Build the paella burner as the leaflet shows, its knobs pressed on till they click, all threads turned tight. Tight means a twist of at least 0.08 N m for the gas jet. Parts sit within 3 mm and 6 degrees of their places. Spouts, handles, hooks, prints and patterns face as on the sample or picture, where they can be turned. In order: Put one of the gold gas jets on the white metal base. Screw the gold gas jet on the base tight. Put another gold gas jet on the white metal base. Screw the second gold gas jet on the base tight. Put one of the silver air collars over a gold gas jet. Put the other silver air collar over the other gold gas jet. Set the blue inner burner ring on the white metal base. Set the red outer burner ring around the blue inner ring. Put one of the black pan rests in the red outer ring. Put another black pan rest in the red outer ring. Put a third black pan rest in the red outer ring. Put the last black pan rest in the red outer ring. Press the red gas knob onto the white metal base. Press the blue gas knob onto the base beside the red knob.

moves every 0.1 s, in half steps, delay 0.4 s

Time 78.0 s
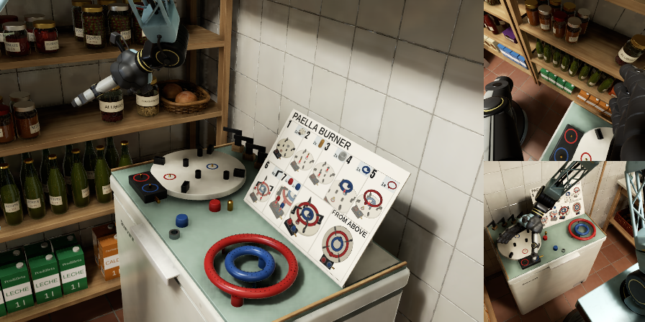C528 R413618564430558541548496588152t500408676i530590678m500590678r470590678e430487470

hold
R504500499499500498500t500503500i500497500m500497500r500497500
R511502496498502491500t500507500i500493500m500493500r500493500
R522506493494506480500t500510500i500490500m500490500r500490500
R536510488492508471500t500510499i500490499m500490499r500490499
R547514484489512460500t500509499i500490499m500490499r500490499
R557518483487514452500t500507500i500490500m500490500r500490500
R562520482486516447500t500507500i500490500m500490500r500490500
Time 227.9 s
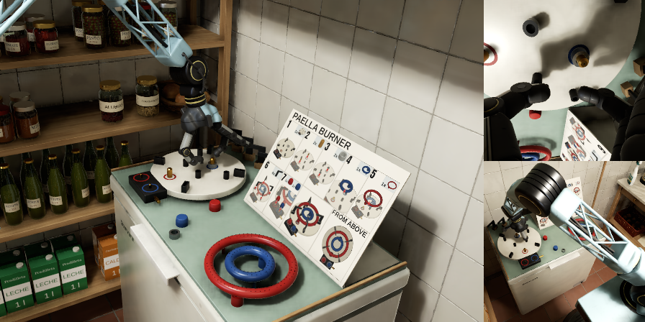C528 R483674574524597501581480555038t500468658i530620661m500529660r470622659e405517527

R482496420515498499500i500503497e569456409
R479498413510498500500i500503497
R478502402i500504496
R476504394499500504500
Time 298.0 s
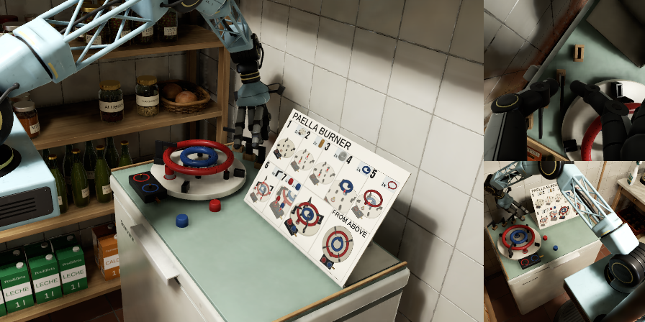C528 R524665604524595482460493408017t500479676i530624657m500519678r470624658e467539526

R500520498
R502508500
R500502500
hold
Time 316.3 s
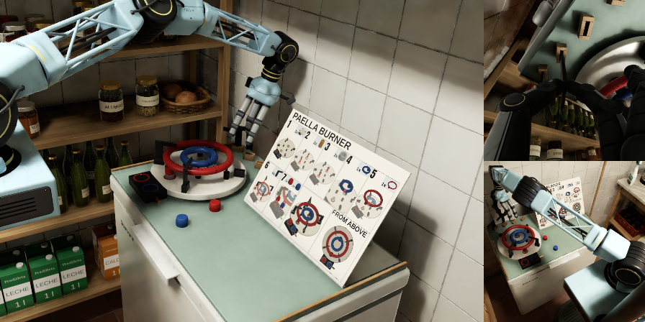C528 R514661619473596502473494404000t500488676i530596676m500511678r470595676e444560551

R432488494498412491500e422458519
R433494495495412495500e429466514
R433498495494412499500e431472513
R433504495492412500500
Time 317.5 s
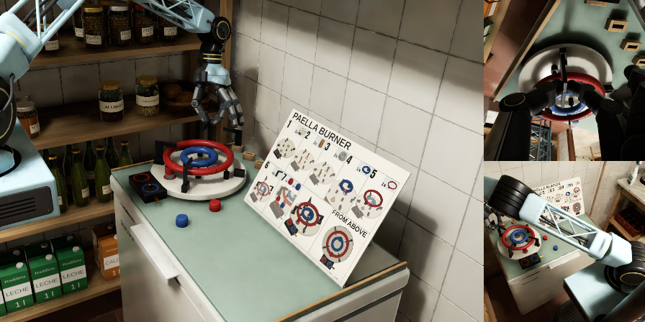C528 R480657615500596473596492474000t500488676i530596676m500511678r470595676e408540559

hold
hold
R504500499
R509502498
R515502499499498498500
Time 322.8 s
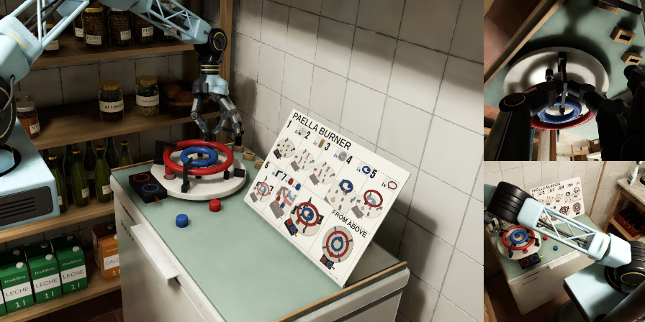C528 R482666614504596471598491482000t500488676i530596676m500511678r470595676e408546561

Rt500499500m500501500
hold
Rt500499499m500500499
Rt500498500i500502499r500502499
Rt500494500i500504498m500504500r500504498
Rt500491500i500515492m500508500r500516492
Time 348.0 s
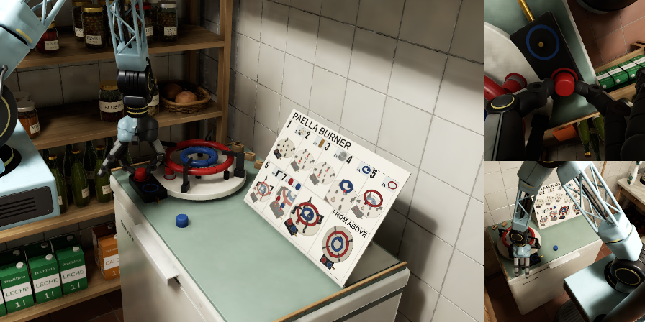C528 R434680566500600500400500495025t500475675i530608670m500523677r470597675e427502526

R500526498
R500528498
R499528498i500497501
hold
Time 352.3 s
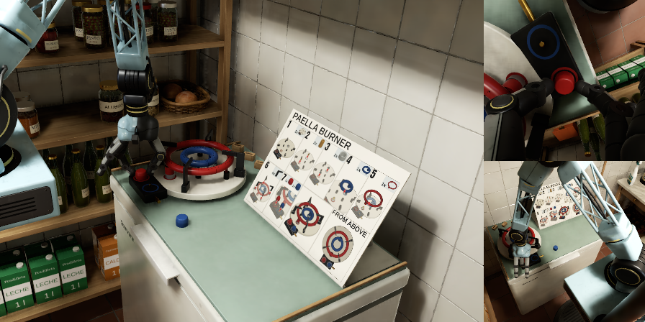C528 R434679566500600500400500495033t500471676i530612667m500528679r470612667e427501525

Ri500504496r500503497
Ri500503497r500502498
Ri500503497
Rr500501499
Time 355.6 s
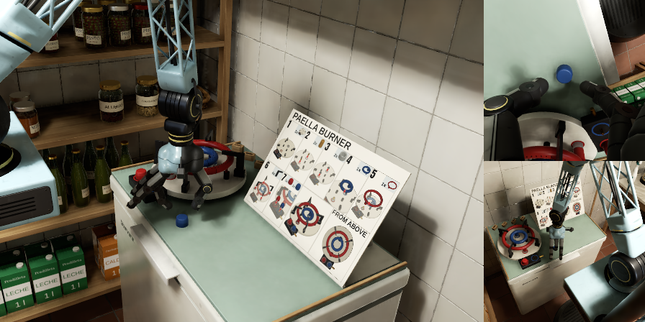C528 R470677520500600500400500494047t500463676i530625657m500534678r470624657e454495495

R500510500
R500524500
R500534500
R500542500
R501538502
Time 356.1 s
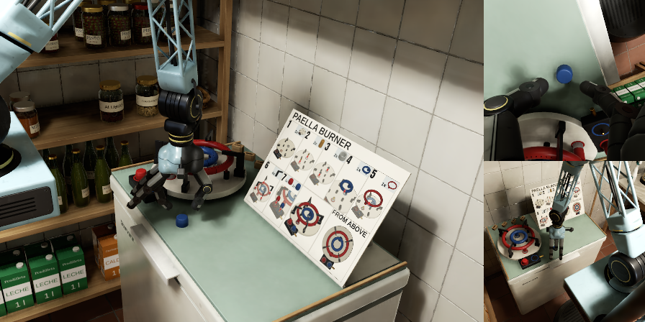C528 R469677520500600500400500494047t500463676i530625657m500534678r470624657e454496496

R500528500
R500516500
hold
R500502500
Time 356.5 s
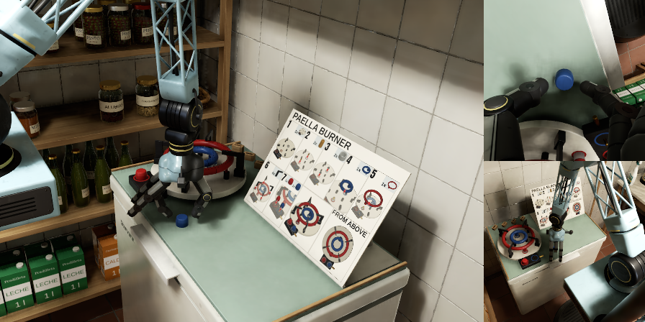C528 R470685520500600500400500494047t500463676i530625657m500534678r470624657e457502501

hold
hold
hold
Rt500504500m500497500
Rt500507500m500493500
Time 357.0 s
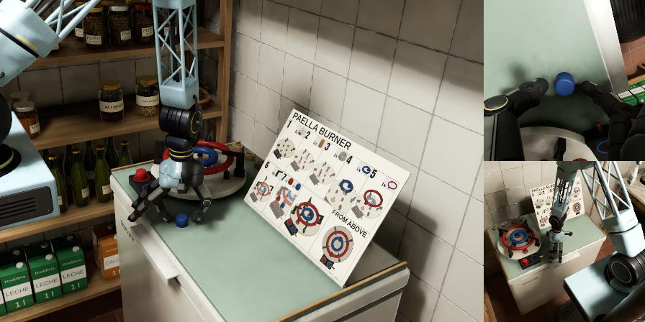C528 R470687520500600500400500494047t500463676i530625657m500534678r470624657e458504503

Rt500510500m500490500
Rt500511500m500489500
Rt500503499i500499501m500496499r500499501
Rt500505499i500493506m500493498r500494505
Rr500493506
Rt500505499i500492506m500493498r500492506
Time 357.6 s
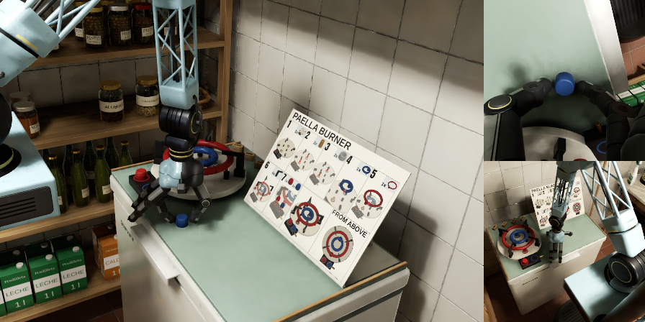C528 R470687520500600500400500494030t500472676i530625657m500525678r470624657e458504503

Ri500492506r500492506
Ri500492506m500493498r500492506
Ri500492505r500492505
Ri500492505r500492505
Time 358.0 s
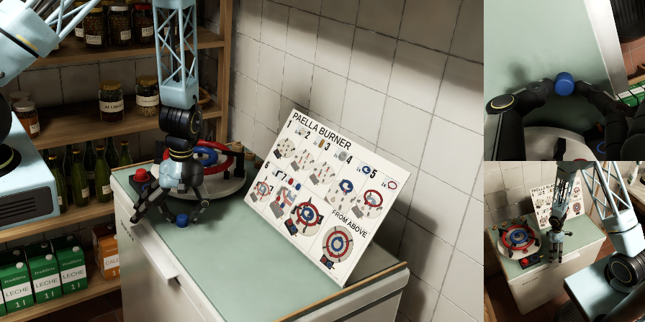C528 R470687520500600500400500494028t500473676i530618663m500525678r470618663e458504503

R500494500i500493504r500492505
R500484500i500493504r500493504
R498470501
R492458508
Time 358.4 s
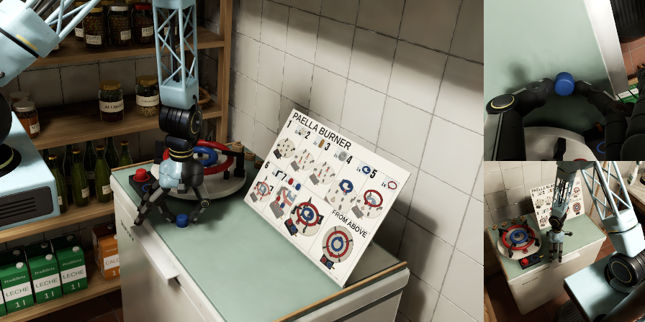C528 R470687520500600500400500494028t500473676i530607670m500525678r470608669e458504503

R480448524
R468442540
R451448560
R439458574
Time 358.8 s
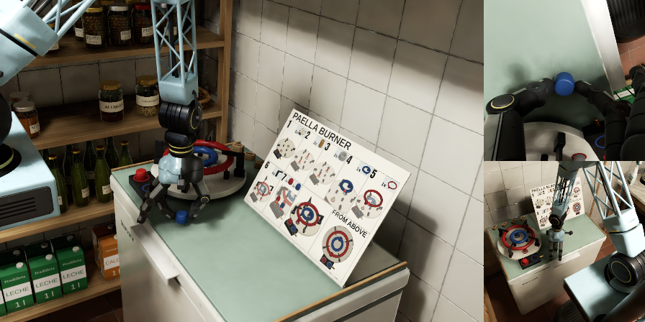C528 R469682520500600500400500494028t500473676i530601673m500525678r470601673e455499500

R430478586500502500500
R428492590e444500557
R431506582e450512562
R442514571e461516554
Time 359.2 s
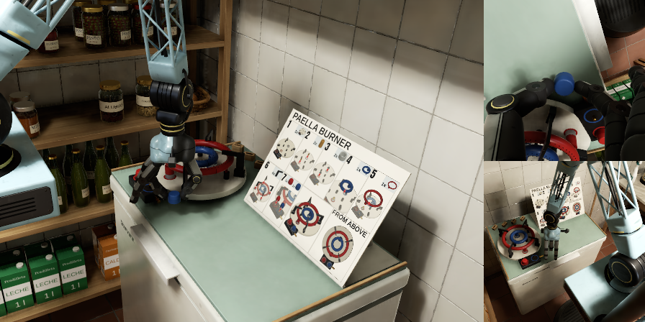C528 R460672531500600500400500494028t500473676i530601673m500525678r470601673e445492500

R460514550e474516541
R474510533e486512525
R488504516e495504511
Re500502502
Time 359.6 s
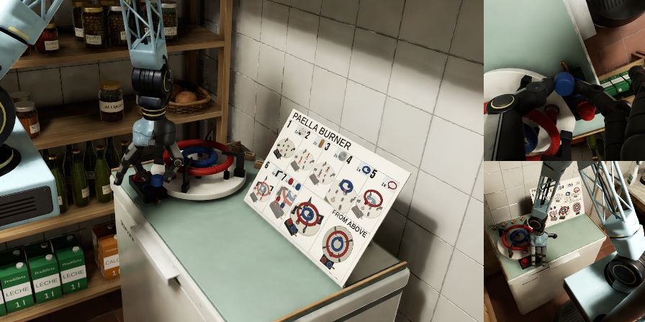C528 R447672547501600500400501495028t500473676i530601673m500525678r470601673e435493511

hold
hold
hold
R500502500
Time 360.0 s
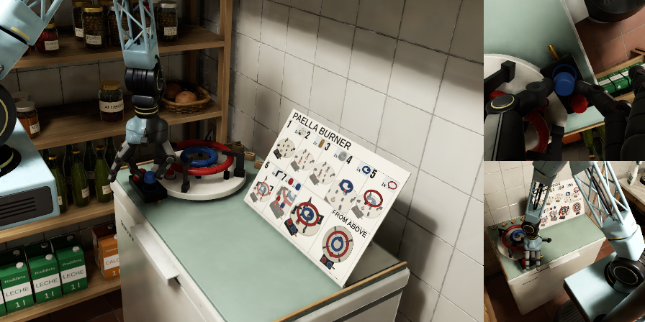C528 R443673552501600500400501495028t500473676i530601673m500525678r470601673e432495515

R498506500
R498510500
R500512502
R500514502
R500512500
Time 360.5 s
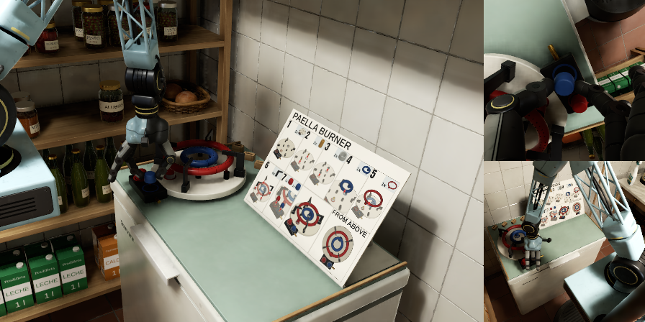C528 R443674552500600500400500495028t500473676i530601673m500525678r470601673e433495515

R500510498
R500506498
R500504500
hold
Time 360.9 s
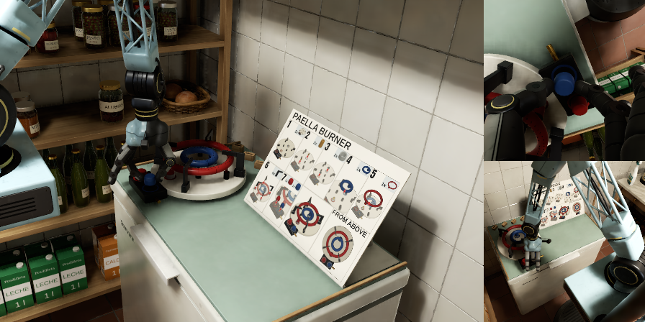C528 R443676552500600500400500495028t500473676i530601673m500525678r470601673e433497517

hold
hold
R500502498t500513496i500503498m500481494r500503499
Rt500524490m500466484r500503498
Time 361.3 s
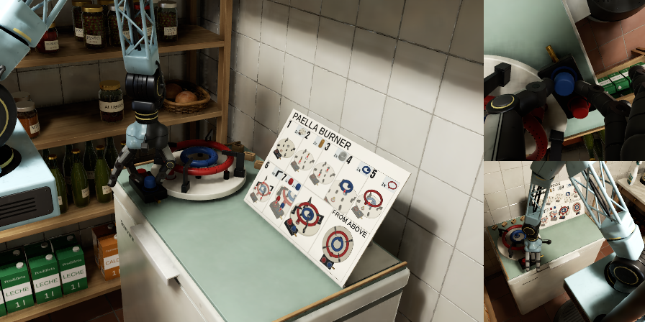C528 R443677552500600500400500495028t500473676i530601673m500525678r470601673e433498518

R500506500t500533484i500501500m500453473r500499500
R500506500i500496502r500496502
R500508500t500532485i500494503r500494503
R500508500m500453473r500495503
R500510500i500496502r500496502
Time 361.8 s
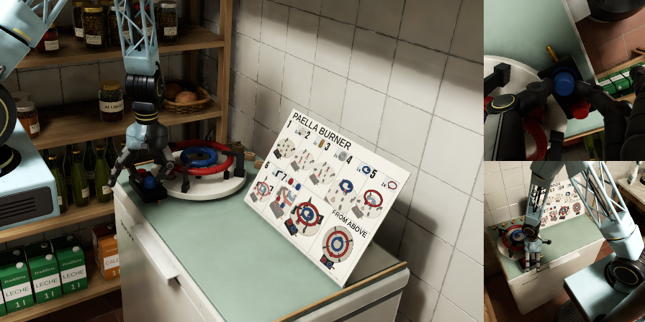C528 R443678552500600500400500495025t500475675i530603672m500523677r470603672e433498518

R500512500
R498514500
R500520500
R500524500
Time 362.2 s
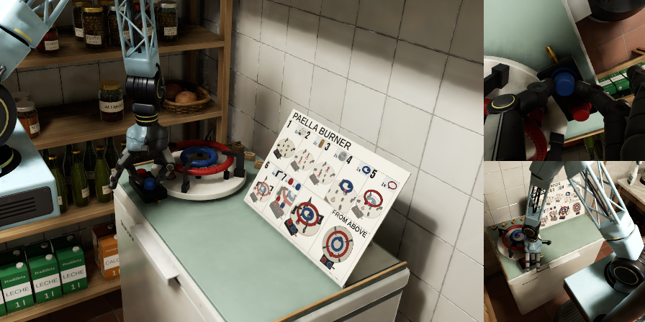C528 R443679552500600500400500495024t500475675i530598675m500523677r470597675e434499520

R499528498
R499528498
R499530498
hold
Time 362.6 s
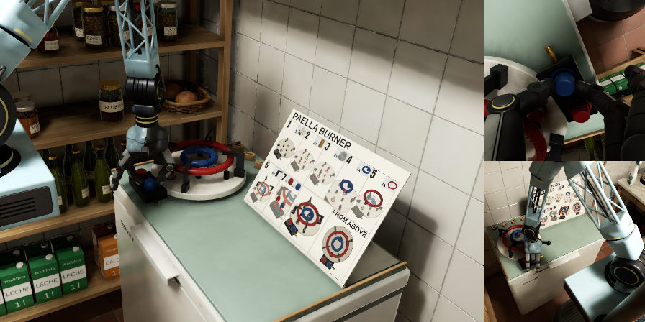C528 R443680552501600500400501495024t500475675i530596676m500523677r470596676e434500520

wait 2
R498524500t500527489i500497501m500459481r500497501
R498518500t500521492i500495502m500466486r500495502
R499510498t500516495i500494502m500474491r500494502
R499504498t500511498m500482496
R499504498t500507499i500499500m500488498r500499501
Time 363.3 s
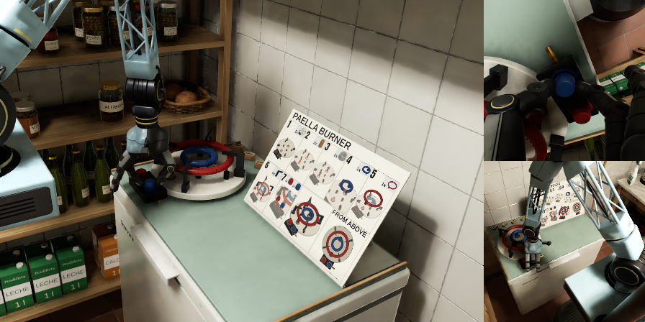C528 R443680552501600501400501495025t500476674i530595676m500524676r470595676e434500521

R500504500t500506499i500502500m500491498r500502500
R500502500t500505499i500504499m500492499r500503499
R500500498t500504499i500506498m500494499r500505498
R500496498i500507496m500495499r500508496
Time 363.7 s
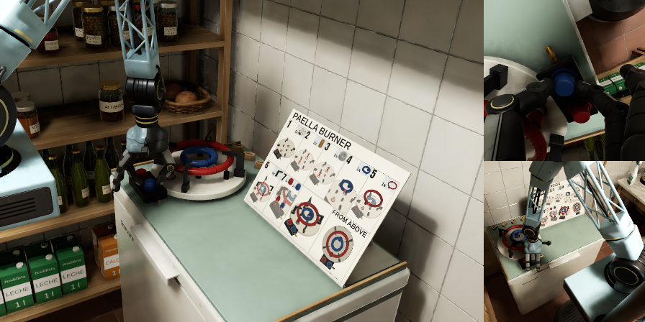C528 R443680552500600500400500495027t500474675i530590678m500524677r470591678e434500520

R500494500t500504499i500509495r500510495
R500492500t500503499i500510495m500495499r500510495
Ri500509495m500496499r500509495
R499496498i500508496r500508495
Rt500502500i500506496r500506496
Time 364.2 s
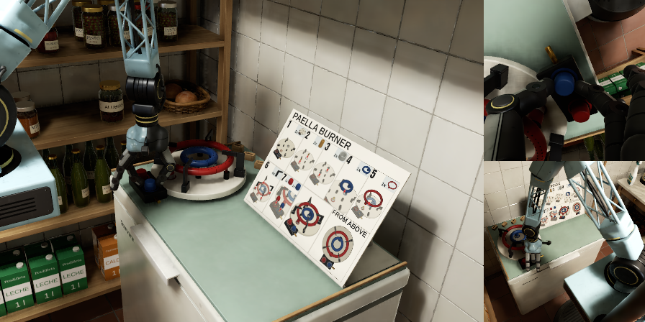C528 R443679552500600500400500495028t500473676i530597675m500524678r470597675e434499519

R500498500i500505497m500497499r500505497
Rr500504498
Ri500503498r500503498
Rt500501500i500500499m500499500r500499500
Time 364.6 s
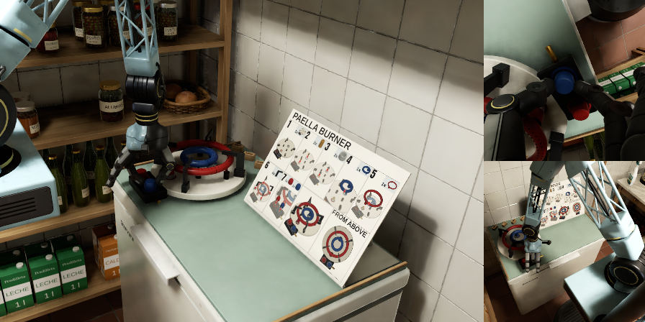C528 R443678552500600500400500495026t500474675i530609669m500524678r470608669e434498519

Rt500499500i500498501m500500501r500498501
Rm500501500
Rt500499500
Rt500499500m500501500
Rt500498500m500502500
Rt500495500i500501500m500505500
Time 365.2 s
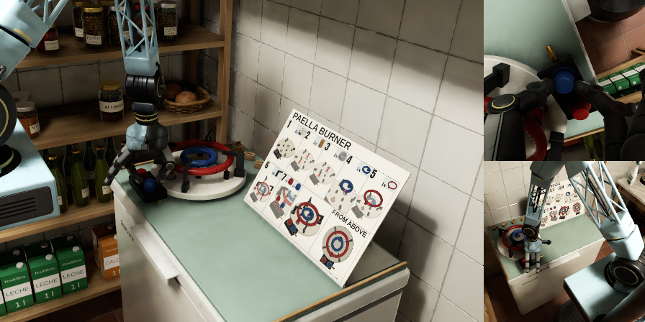C528 R443678552500600500400500495029t500472676i530611667m500525678r470611667e434498519

Rt500494500i500507495m500506500r500507495
Ri500510493m500505500r500510493
Ri500510492r500510492
Ri500507494r500507495
hold
Ri500505496r500503498
hold
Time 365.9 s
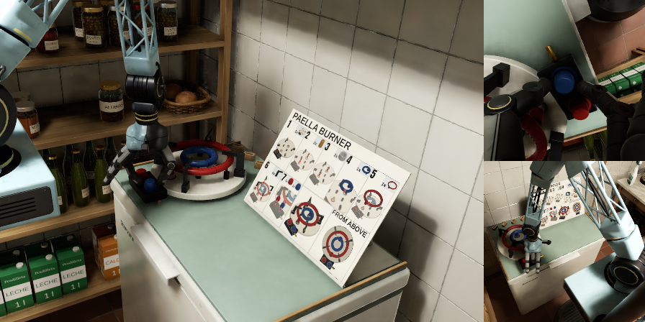C528 R443678552500600500400500495040t500467676i530620662m500531678r470619662e434498519

hold
R500494498t500497500i500501499m500503500
R500486498t500494500m500507500
R500468500t500491500m500510500
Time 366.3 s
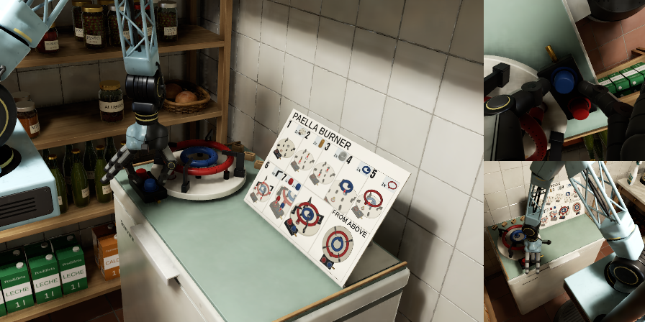C528 R443678552500600500400500495042t500466676i530623659m500531678r470624657e434498519

R500452500t500489500m500511500
R508434500502498500500t500491500m500508500
R517424496502494499500e486450437
R539426493505486495500
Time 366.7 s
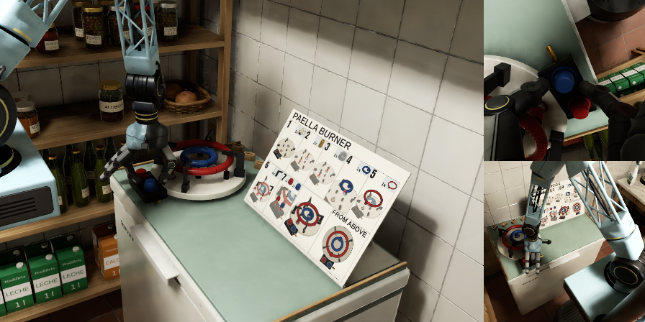C528 R443676552500600500400500495050t500463676i530625657m500536678r470625657e433496516

R556436490508478492500
R579450486509470486500
R599460482510466482500
R603466481511462480500
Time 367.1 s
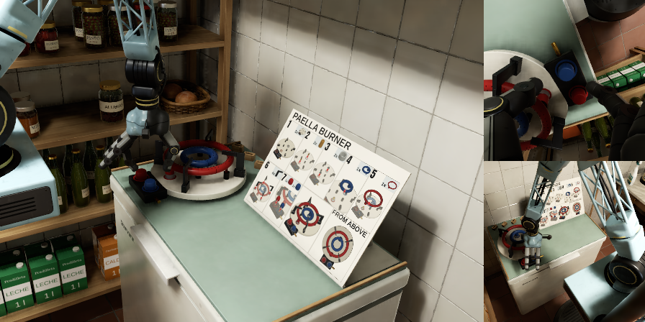C528 R445663552501600502400501493068t500454676i530625657m500545678r470625657e431486504

R603468483511462480500
R594472483510466482500
R581476486508472483500
R558482489505480487500
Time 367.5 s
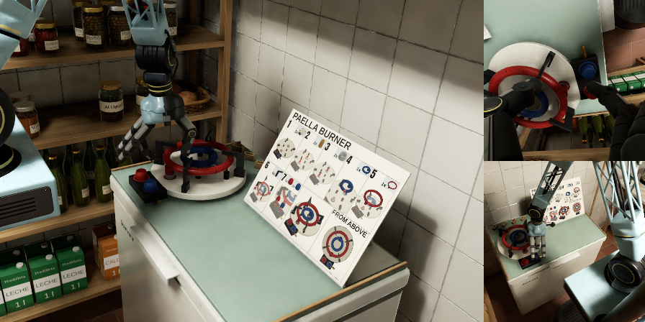C528 R465652549511599511406514469069t500453676i530625657m500545678r470625657e433481493

R536488494504486491500
R517494496501494494500
R506498499501498496500
hold
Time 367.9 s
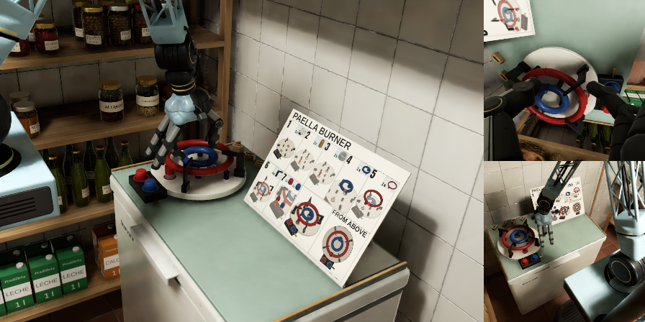C528 R480648546518597519416525453069t500453676i530625657m500545678r470625657e437480485

hold
R500498498
hold
hold
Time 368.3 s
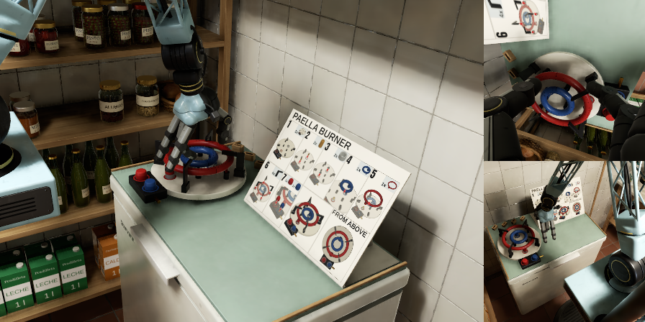C528 R484647546520596521419529449069t500453676i530625657m500545678r470625657e437480484

hold
hold
hold
hold
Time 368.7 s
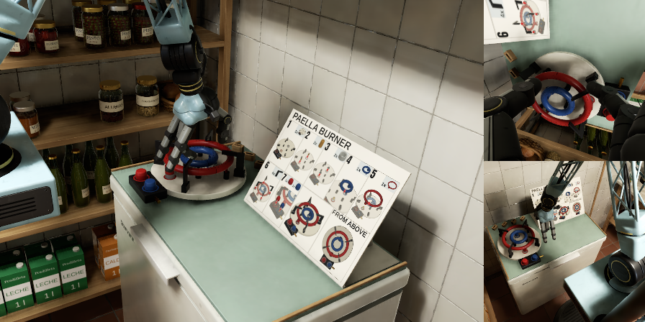C528 R483647546521596521419529449069t500453676i530625657m500545678r470625657e436480484

hold
hold
R500500500
hold
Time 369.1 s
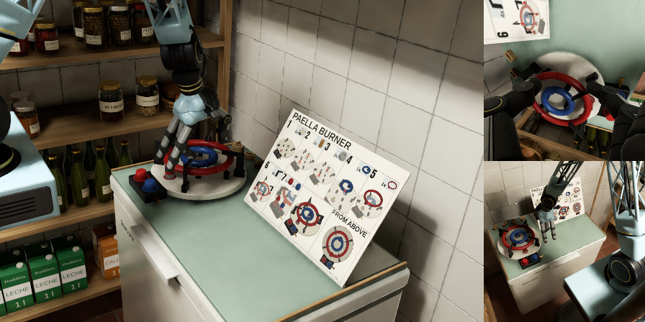C528 R483647546521596521419529449069t500453676i530625657m500545678r470625657e436480484

hold
hold
hold
hold
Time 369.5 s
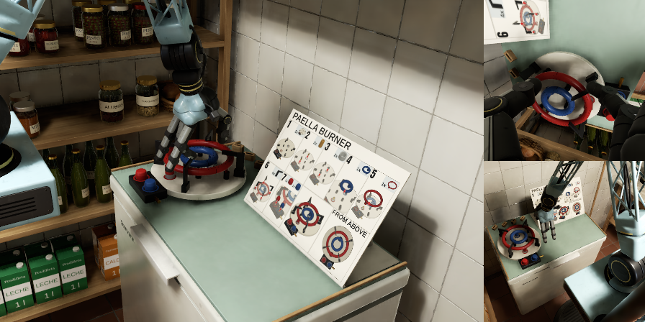C528 R483647546521596521419529449069t500453676i530625657m500545678r470625657e436480484

done
